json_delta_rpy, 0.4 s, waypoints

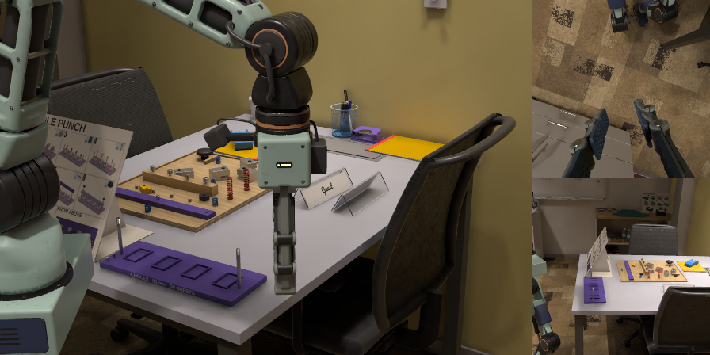R 425 -199 321, 0 0 -100, 0 100 0, 42. Base. Camera 403 -1085 762, 0 94 -34, 100 -1 -2

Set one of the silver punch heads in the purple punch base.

{"arm": {"position": {"x": 0.7, "y": 0.0, "z": -0.4}, "rotation": {"roll": 0.1, "pitch": 0.1, "yaw": 0.0}}, "base": {"forward": 66.3, "left": -52.3, "turn_left": 10.0}}
